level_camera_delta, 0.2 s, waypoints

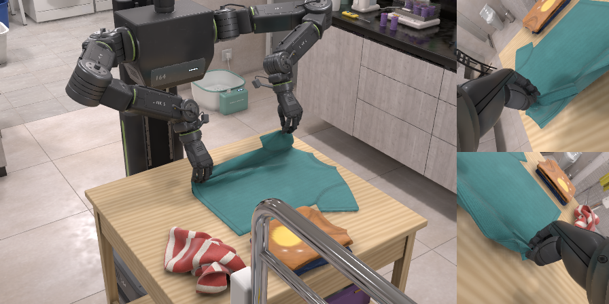R -84 913 1435, -13 98 16, 61 21 -76, 1, tips 13 34 103, 18 48 105, 3 47 104, -11 44 102, -23 45 92. L 167 842 1599, -11 98 17, -53 -21 83, 0, tips 12 -45 100, 20 -48 106, 3 -50 106, -10 -41 102, -23 -43 92. Base. Camera 1776, 0 50 87, 100 1 0

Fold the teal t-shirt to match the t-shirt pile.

R499499502500500500499t502514494i499491497m501497499r500500500l500500500 L499500501t503495498i498512495m501508496r500500500l500500500 B500500500
